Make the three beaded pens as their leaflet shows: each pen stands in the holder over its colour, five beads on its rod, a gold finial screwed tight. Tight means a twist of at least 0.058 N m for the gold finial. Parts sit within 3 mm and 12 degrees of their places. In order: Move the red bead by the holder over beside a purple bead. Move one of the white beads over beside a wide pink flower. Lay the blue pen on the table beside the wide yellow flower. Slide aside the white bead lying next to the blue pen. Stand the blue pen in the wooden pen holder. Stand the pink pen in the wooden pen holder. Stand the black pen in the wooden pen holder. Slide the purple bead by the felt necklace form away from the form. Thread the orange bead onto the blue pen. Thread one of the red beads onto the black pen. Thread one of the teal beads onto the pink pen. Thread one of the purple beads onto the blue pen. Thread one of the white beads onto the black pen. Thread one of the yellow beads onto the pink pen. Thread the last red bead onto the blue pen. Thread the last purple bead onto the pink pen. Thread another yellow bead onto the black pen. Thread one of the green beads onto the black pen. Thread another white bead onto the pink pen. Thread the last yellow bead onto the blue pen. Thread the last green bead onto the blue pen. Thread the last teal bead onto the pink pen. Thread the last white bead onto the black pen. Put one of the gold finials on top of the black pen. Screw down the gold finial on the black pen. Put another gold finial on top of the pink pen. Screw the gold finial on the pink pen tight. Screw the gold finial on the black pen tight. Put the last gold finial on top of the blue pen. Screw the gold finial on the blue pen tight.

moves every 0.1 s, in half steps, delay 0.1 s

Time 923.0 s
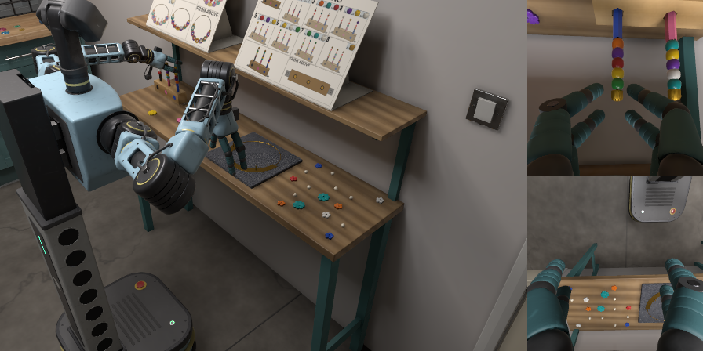C536 R472659492500600500434500575111t519434631i519566631m481566631r481434631e451631424 L405685708558550564426500567026t518521631i519479631m481479631r481521631e308651631

L503486508509384495500t500497500i500505499m500503500r500497500
L504486504506408497500t500496500i500506499m500505500r500496500
L502490500504444498500t500496500i500506500r500496500
Lt500496500i500505500m500505500r500496500
Lt500496500i500504500m500505500r500496500
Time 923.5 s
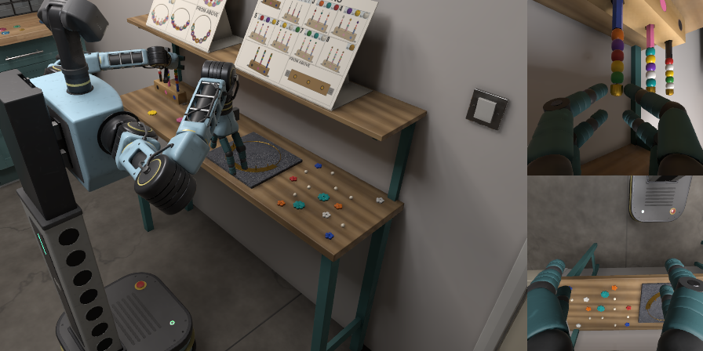C536 R473660492499600500434500575111t519434631i519566631m481566631r481434631e451632424 L405683709512547588401501513017t518517631i519484631m481483631r481517631e325658637

Lt500496500i500505500r500496500
Lt500495500m500505500r500496500
Lt500499500i500501500m500501500r500498500
Lt500497498i500506497m500504498r500496498
Lt500494497i500511495m500508496r500492496
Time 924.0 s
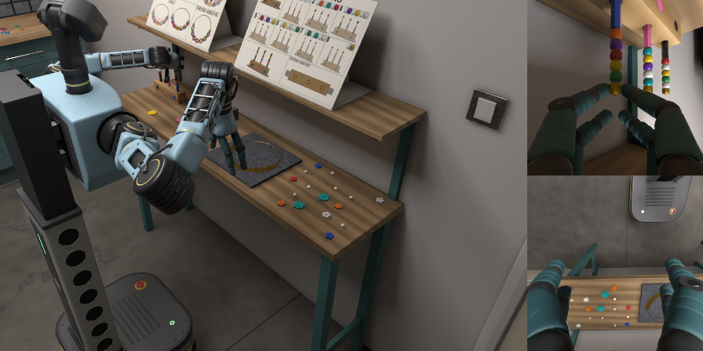C536 R472659492500600500434500575111t519434631i519566631m481566631r481434631e451632424 L405683709510547588401500511012t518514631i519486632m481489631r481512631e326658638

Lt500492496i500514493m500511495r500489495
L496500498500524500500t500492497i500513494
L496500498500554500500i500513495r500494498
L494500497500578500500i500512495
L492500497498590500500
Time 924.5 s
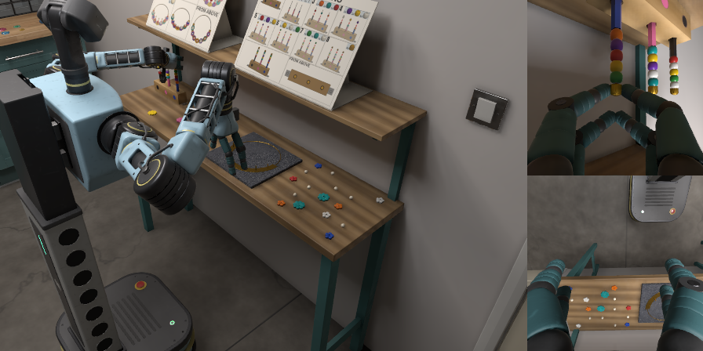C536 R472659492499600500434499575111t519434631i519566631m481566631r481434631e450632424 L405684709524547585404500527009t518513630i519488630m481494628r481507628e322657637

L494500497498590500500
L494500499498582498500
L496500502500574498500
L493496505502568496500
L493494505502564496500
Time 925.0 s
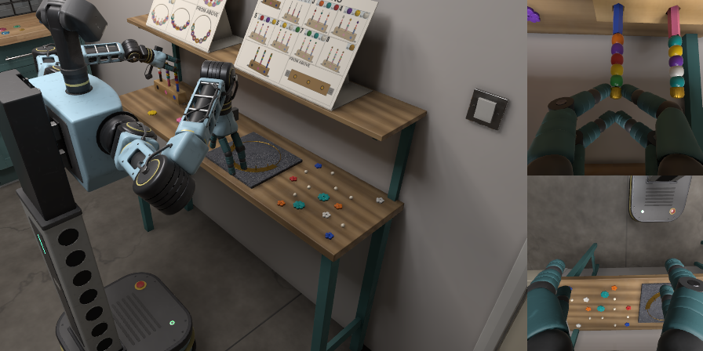C536 R472659492500600500434500575111t519434631i519566631m481566631r481434631e451632424 L406685708566549557435500576008t518513630i519489630m481494628r481507628e308651632

L495492508502564496500
L499492506500572496500
L504492504501580494500
L504490498503566494500
L504492496503540494500t500494498i500510496m500505498r500496498
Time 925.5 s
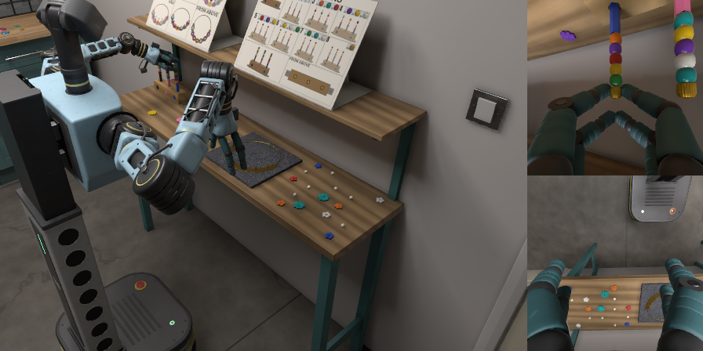C536 R472659492500600500434500575111t519434631i519566631m481566631r481434631e451632424 L406684709585549519478501598008t518513630i519489630m481494628r481507628e314654634

Lt500498499i500504498m500502499r500498499
Lt500501500i500499500m500499500r500501500
L498496496t500503500i500497500m500497500r500503500
Lt500505500i500495500m500495500r500505500
Lt500507500i500492500m500490501r500509501
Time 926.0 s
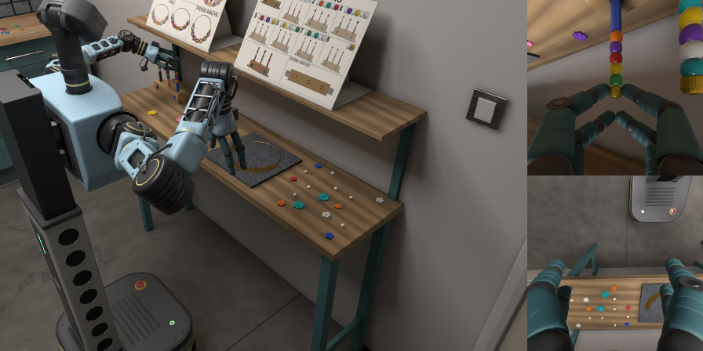C536 R472659492500600500434500575111t519434631i519566631m481566631r481434631e450632424 L406683708588547509490501599015t518516630i519485631m481491628r481509629e321657636

Lt500505500i500494500m500490502r500510502
Lm500491502r500508502
Lr500505501
Lt500500501r500503501
Lm500498501
hold
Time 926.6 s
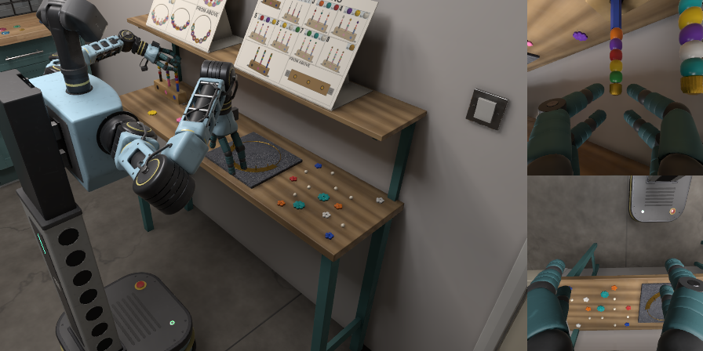C536 R472659492500600500434500575111t519434631i519566631m481566631r481434631e450632424 L406683708588547509490501599025t518521631i519480631m481480631r481520631e321657636

Lr500501500
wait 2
L496500498500466502500
L492502497500430502500
L491500491500416500500
L493494485502422496500
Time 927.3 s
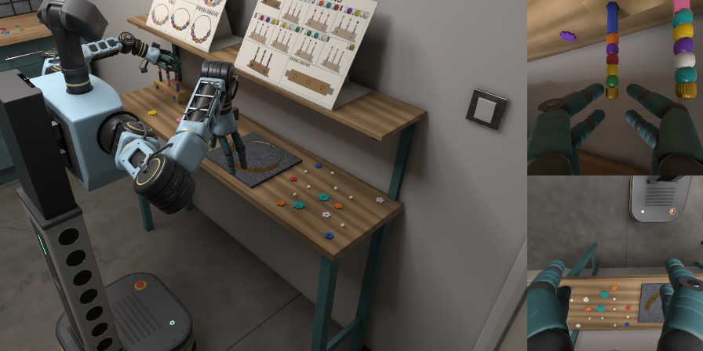C536 R472659492500600500434500575111t519434631i519566631m481566631r481434631e451632424 L405685710582550528467500595025t518521631i519479631m481479631r481521631e315655635

L502492484503434494500
L507494489502438496500
L509494493502428498500
L504494496502414498500e538510520
L504488502504398496500
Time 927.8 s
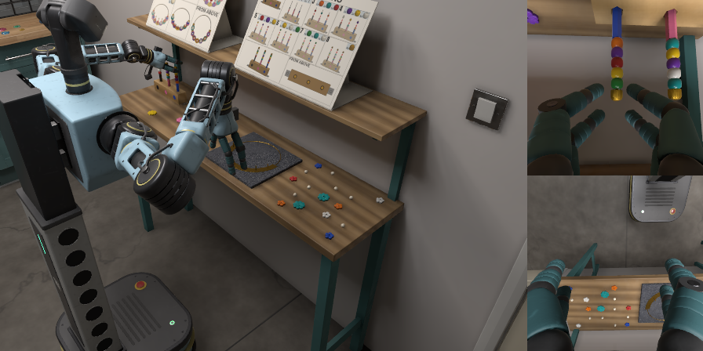C536 R472659492500600500434500575111t519434631i519566631m481566631r481434631e451632424 L405685708554550567422500563025t518521631i519479631m481479631r481521631e309651632

L503486506506386497500t500498499m500502499r500499500
L504486504506404497500t500494499i500504500m500506499r500495500
L502492500504438498500t500495500m500506500
Lt500496500i500504500r500495500
L494498497502488500500t500496500i500504500m500504500r500495500
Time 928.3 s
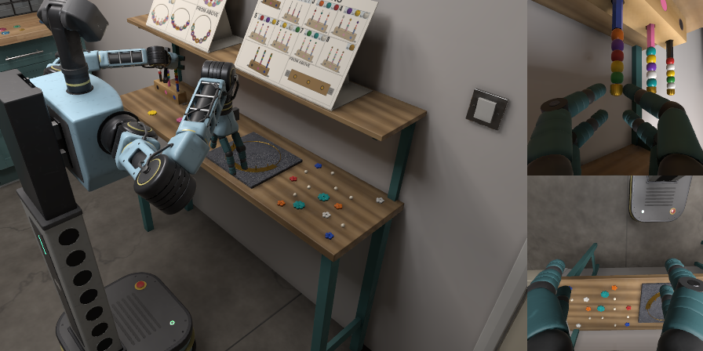C536 R473660492499600500434500575111t519434631i519566631m481566631r481434631e451631424 L405684709513547587401500514018t518516631i519482631m481484631r481517631e324656638

Lt500495500i500504500m500505500r500495500
Li500504500m500505500r500495500
Lt501500500i500501500m500501500r500499500
Lt500498498i500505498m500504498r500496498
Lt500494497i500510496m500508496r500492496
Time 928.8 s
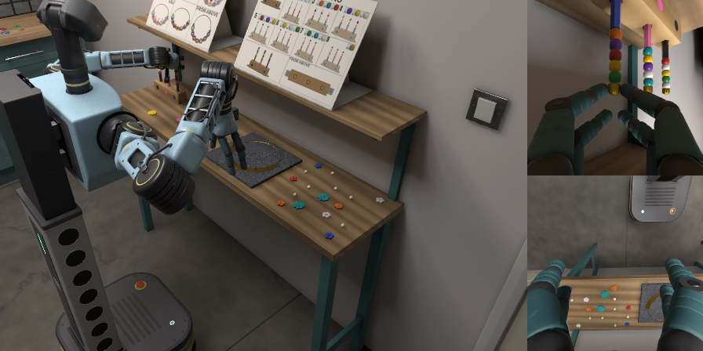C536 R472659492500600500434500575111t519434631i519566631m481566631r481434631e450631424 L405683709510546588401500511012t519513631i519485631m481489631r481511631e326657638

Lt500492497i500512495m500511495r500489495
L498500500500518500500m500508496r500492496
L496500498500548500500t500492497i500512495
L494500497498574500500m500506497
L494500497498590500500i500511496r500494498
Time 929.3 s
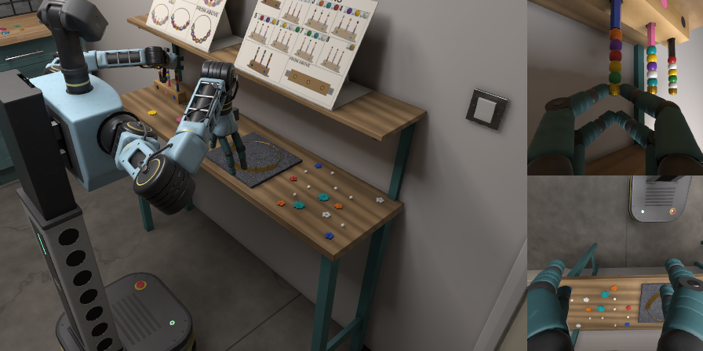C536 R472659492499600500434500575111t519434631i519566631m481566631r481434631e450631424 L405684709522547586403500525009t519511630i519487630m481494628r481506628e323656637

L494500497498590500500
L494500497500582498500
L496498500500574498500
L496496504502568496500
L493494505502562496500
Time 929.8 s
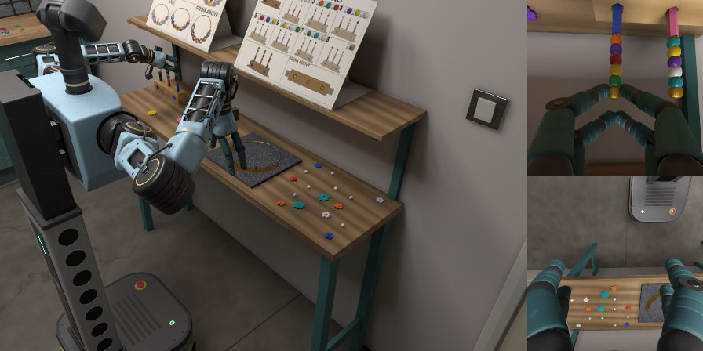C536 R472659492500600500434500575111t519434631i519566631m481566631r481434631e451631424 L406685708565549558433500574009t518511630i519487630m481494628r481506629e308651632

L495494506502560496500
L497494506502566496500
L504492504500578496500
L506492501501574494500
L504492496501550494500
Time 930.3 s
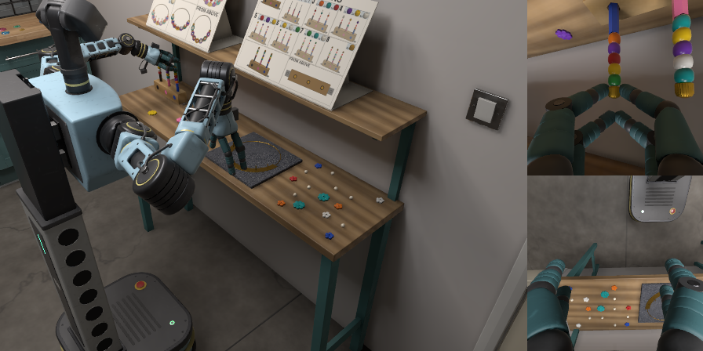C536 R472659492500600500434500575111t519434631i519566631m481566631r481434631e451631424 L406684709586548518479501598009t519511630i519486630m481494628r481506629e316654635

Lt500497499i500506498m500503499r500497499
L498494496502508498500t499500500i500501500m500499500r500499500
L498494496t500502500i500498500m500498500r500502500
Lt500504500i500496500m500496500r500504500
Lt500508500i500493500m500491501r500510501
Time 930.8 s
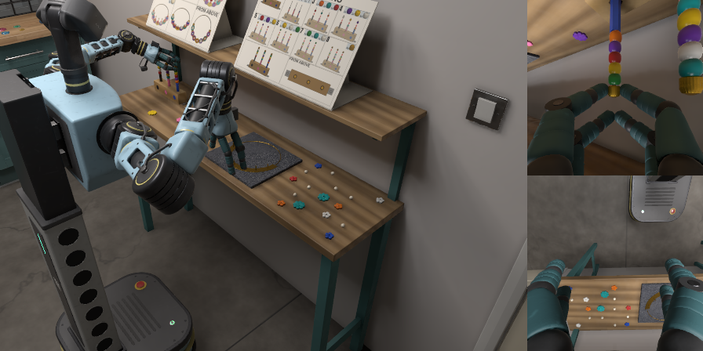C536 R472659492500600500434500575111t519434631i519566631m481566631r481434631e450631424 L406683708588547509490500599013t518513630i519484631m481492629r481508629e320655636

Li500493500m500490502r500511502
Li500497500m500491502
Lm500494501r500506501
hold
Lm500498500
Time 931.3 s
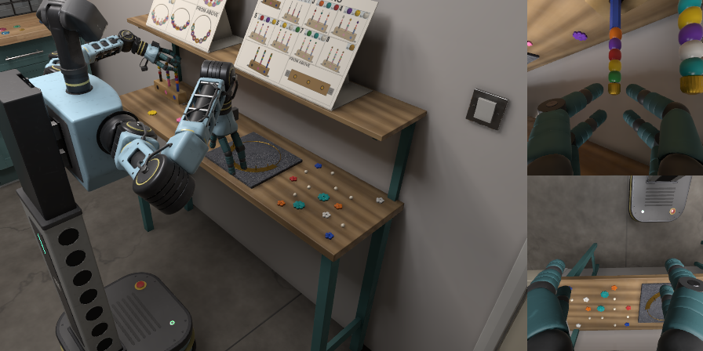C536 R472659492500600500434500575111t519434631i519566631m481566631r481434631e450631424 L406683708588547509490500599025t518520630i519479631m481480631r481520631e320655637

hold
Lm500499500r500501500
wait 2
L496500498500466502500
L492504495500434504500
L491500489500418502500
L494496483502424498500
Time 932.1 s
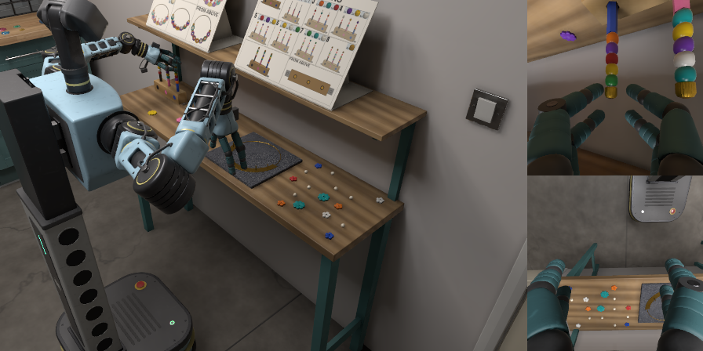C536 R472659492500600500434500575111t519434631i519566631m481566631r481434631e450631424 L405685709580550533462500593025t518520630i519479631m481479631r481521631e311652633

L502492484503436494500
L507494489503442494500
L507496493502432496500
L504494496502416498500
L504488500504400496500e567520531
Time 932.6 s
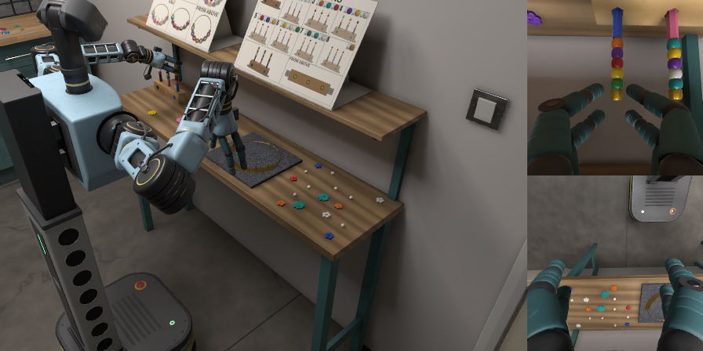C536 R472659492500600500434500575111t519434631i519566631m481566631r481434631e451631424 L405685708556550566424500565025t518520630i519479631m481479631r481521631e309651632

L505486507506388497500e606530541
L503486506506398497500t500497500i500504500m500504500r500495500e615530538
L502490502504430498500e588522525
L498494498t500497500i500504500m500504500
Lt500497500i500504500m500504500r500495500
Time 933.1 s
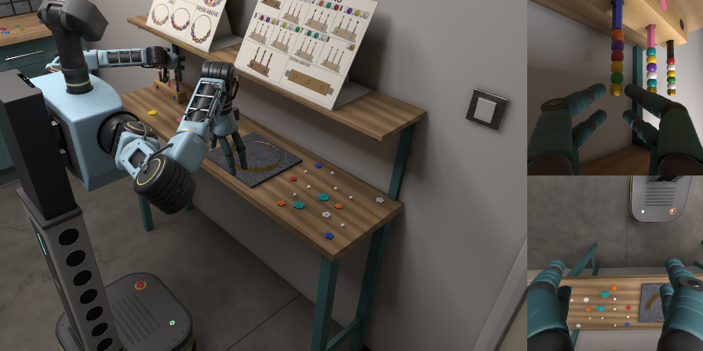C536 R473660492499600500434500575111t519434631i519566631m481566631r481434631e450631424 L405683709512547587401501513019t518517630i519483631m481483631r481517631e325655638

Lt500497500i500504500m500504500r500496500
Lt500497500i500504500m500504500r500495500
Lt500497500i500504500m500504500r500496500
Lt500496500i500504500m500504500
L498500500500512500500t500499500i500503499m500502499r500497499
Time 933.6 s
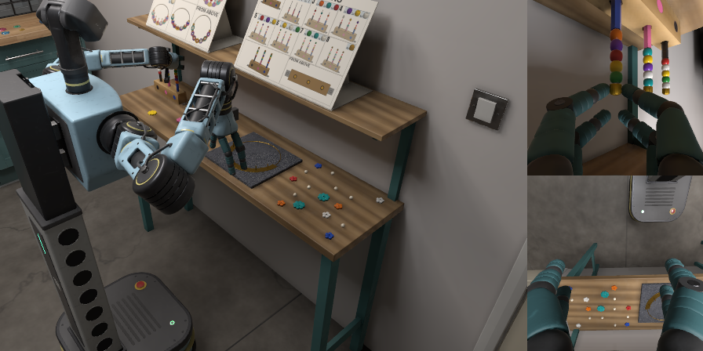C536 R472659492500600500434500575111t519434631i519566631m481566631r481434631e450631424 L405684709510547588401500511012t518514631i519486631m481488631r481511631e326655638

L496500498500542500500t500496498i500508496m500506497r500493497
L494500497500570500500t500493497i500513494m500510495r500489495
L492502497500588500500
L492500497500590500500t500493497i500512495m500507497r500493497
L494500499500584500500
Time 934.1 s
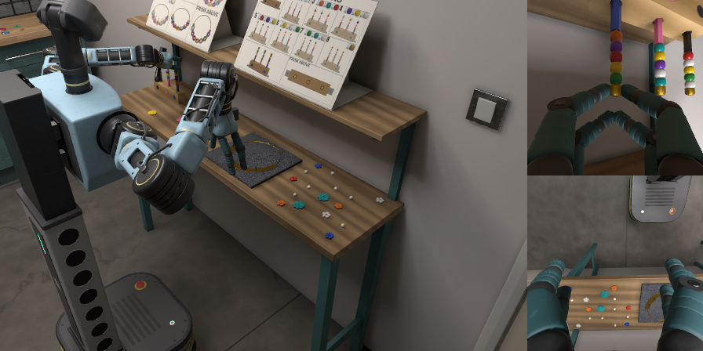C536 R472659492500600500434500575111t519434631i519566631m481566631r481434631e450631424 L405684709540548578411500546009t518513630i519488630m481493628r481505629e315653635

L496498502500576498500
L496496504500568496500
L493494505500562496500
L495494508502560496500
L497494506502564496500
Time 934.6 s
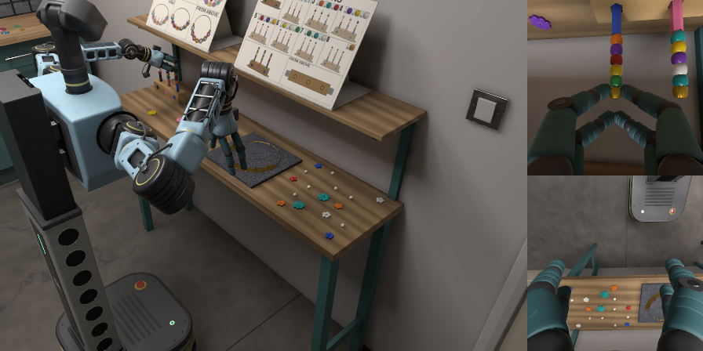C536 R472659492500600500434500575111t519434631i519566631m481566631r481434631e451631424 L405685708573549548445500583008t518512630i519488630m481493628r481505629e308650632

L501494506502576496500
L504492502501576494500
L504492498501556494500
Lt500496499i500507497m500504498r500496498
Lt500499500i500501500m500501500r500499500
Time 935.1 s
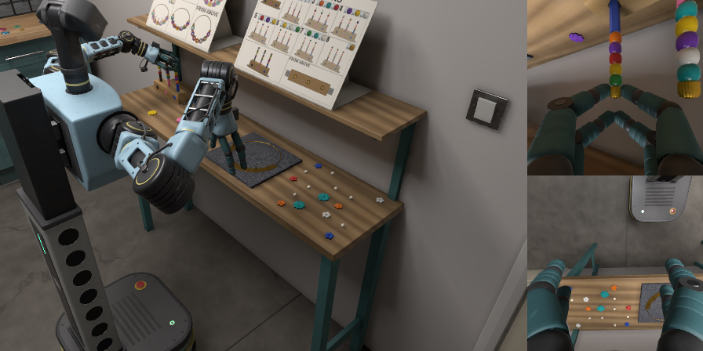C536 R472659492500600500434500575111t519434631i519566631m481566631r481434631e450631424 L406684709587548511487501599008t518513630i519488630m481493628r481505629e319654636

Lt500502500i500498500m500498500r500502500
Lt500504500i500496500m500496500r500504500
L500498498t500507500i500494500m500492501r500510501
Lt500507500i500494500m500491501r500511501
Lt500503501m500492502r500510502
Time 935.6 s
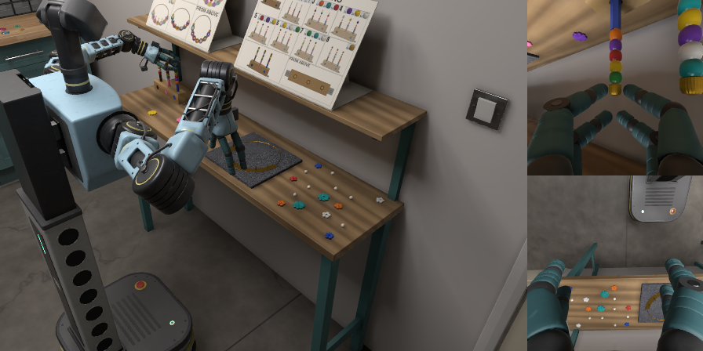C536 R472659492500600500434500575111t519434631i519566631m481566631r481434631e450631424 L406684709588547509489501599019t518518630i519483631m481488629r481512629e320655637

Lt500501501i500497500m500494501r500507501
Lm500496501
L498498498
Lm500498501
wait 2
L496500498502466502500
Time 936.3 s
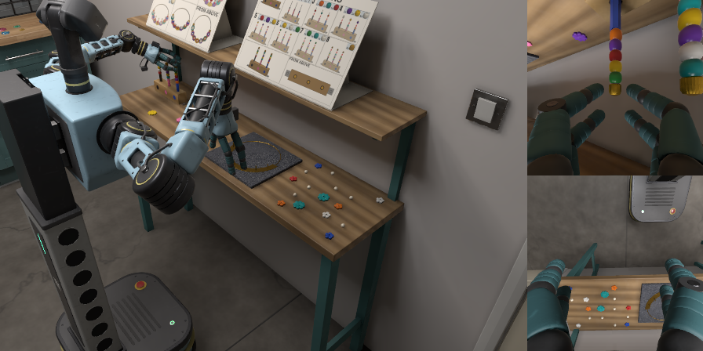C536 R472659492500600500434500575111t519434631i519566631m481566631r481434631e450631424 L406684709588547509489501599025t518520631i519479631m481479631r481520631e320655637

L492502495502432502500
L491498489502418500500
L495492485502426496500
L503490486503438494500
L507494489501442494500
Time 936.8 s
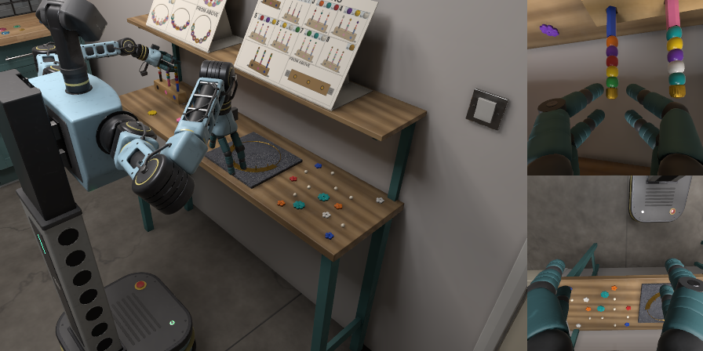C536 R472659492500600500434500575111t519434631i519566631m481566631r481434631e450631424 L404684709574549545448499586025t518520631i519479631m481479631r481520631e309650632

L507496493500434496500
L504494496502418498500e530506517
L504490500504400496500
L505484507506388497500
L505486507506398497500t500495500i500504500m500505500r500496500
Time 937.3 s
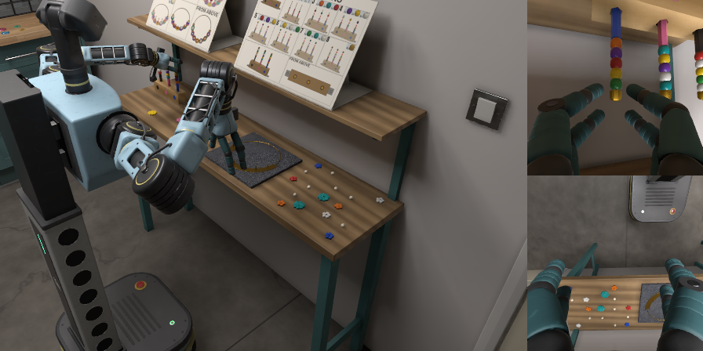C536 R472659492500600500434500575111t519434631i519566631m481566631r481434631e450631424 L405685709535549580409500541025t518520631i519479631m481479631r481520631e315652635

L502490502506430499500
Lt500495500i500504500m500505500r500496500
Lt500495500i500504500m500505500r500496500
L496498498500494500500t500495500i500504500m500505500r500496500
Lt500495500i500504500m500505500r500496500
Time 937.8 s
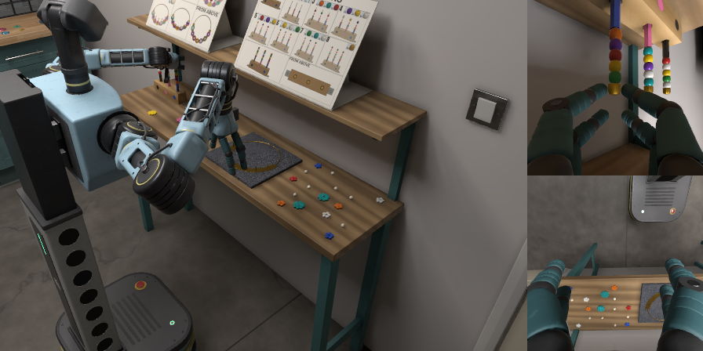C536 R472659492500600500434500575111t519434631i519566631m481566631r481434631e450631424 L405683709510546588401500511013t518513631i519484631m481486631r481515631e326654638

L500500500t501500500i500499500m500504500r500496500
Lt500499500i500501500m500501500r500498501
Lt500496498i500506498m500505498r500496499
Lt500492497i500511496m500509496r500492496
Lt500491496i500514494m500512494r500490494
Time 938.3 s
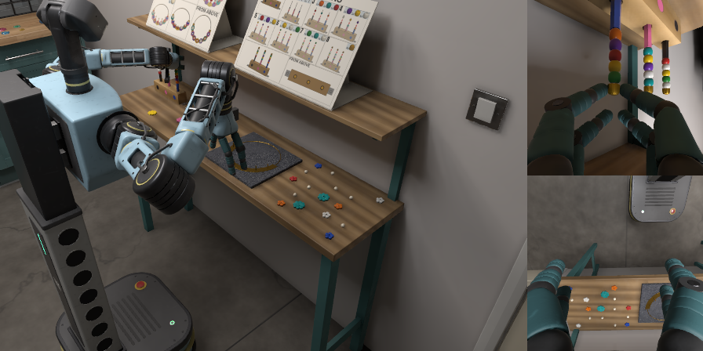C536 R472659492500600500434500575111t519434631i519566631m481566631r481434631e450631424 L405684709510547588401500511011t518511631i519485631m481491630r481511631e327654638

Li500513495r500492496
L498498498500514500500t500491497i500513495m500507497
L496500498500542500500
L494500497500570500500i500513495
L492500497498588500500
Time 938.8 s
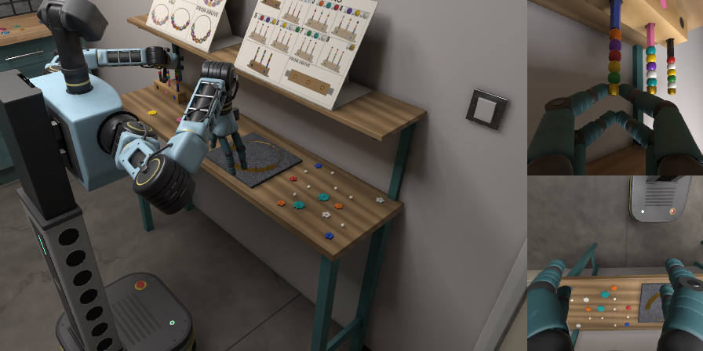C536 R472659492499600500434500575111t519434631i519566631m481566631r481434631e450631424 L405684709525547585404500528009t518510631i519486631m481495629r481507629e320653637

L494500497498590500500
L494500497500584498500
L496500500500574498500
L496496504502568496500
L495494506502562496500
